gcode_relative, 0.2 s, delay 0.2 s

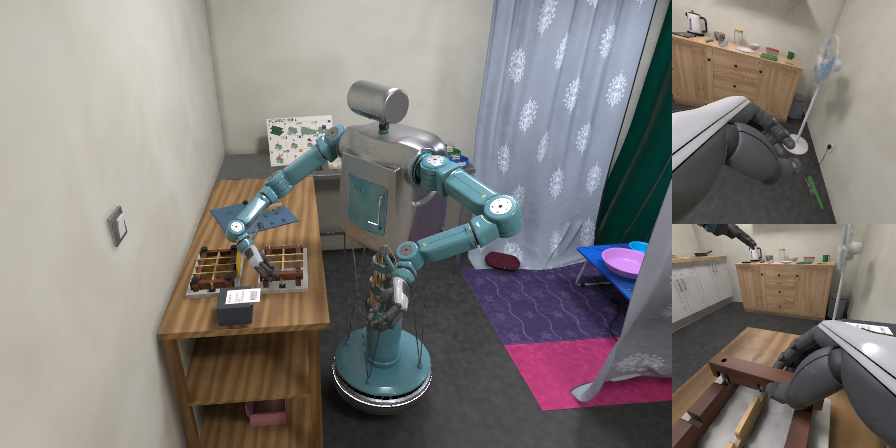R 463 -133 70, -52 43 -73, 59 81 5, 14, tips 16 32 124, 22 61 125, 4 61 126. L 505 423 222, 78 -25 -57, -31 -95 0, 13, tips 15 -33 124, 21 -61 125, 4 -61 125. Base. Camera 1194 1092 1020, -57 -68 -47, -76 65 -1

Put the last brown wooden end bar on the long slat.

T1 G91 G1 X-0.2 Y0.1 Z-3.7 A0.0 B0.0 C0.0 S0.1
T2 G91 G1 X0.0 Y0.0 Z0.0 A0.0 B0.0 C0.0 S12.9
